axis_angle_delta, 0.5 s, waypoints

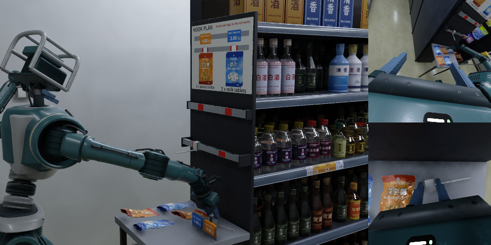R 642 -239 39, 48 13 -87, 26 -97 0, 30. L 184 466 484, 76 -43 -49, -32 -90 29, 110. Base. Camera -232 -1504 649, 50 85 -15, 86 -50 0

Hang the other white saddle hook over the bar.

right position: 0.0 0.0 1.1; rotation: -0.09 0.06 -0.99 1.6; gripper: 1.5
base: 0.0 0.0 0.0
